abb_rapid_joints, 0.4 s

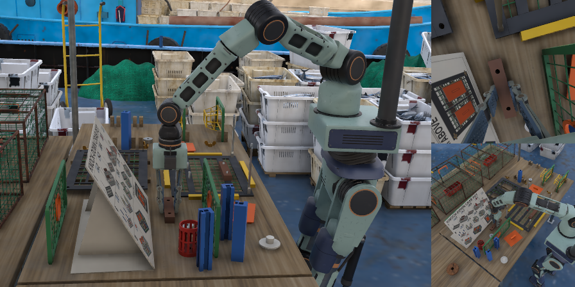R joints -40 63 -26 87 38 40 79, 542 206 25, 0 0 -100, -99 -11 0, 28. Torso joints 443. Base. Camera 448 1651 681, -2 -95 -31, -100 1 4
MoveAbsJ [-39.8,62.7,-26.4,86.6,38.3,40.0,79.5], vmax, fine, tool0;
g_MoveTo 27.5;
Set_torso [442.9];
Set_base [0.0,0.0,0.0];

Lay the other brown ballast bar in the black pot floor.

MoveAbsJ [-39.7,61.3,-26.7,87.3,38.0,40.4,79.1], vmax, fine, tool0;
g_MoveTo 0.0;
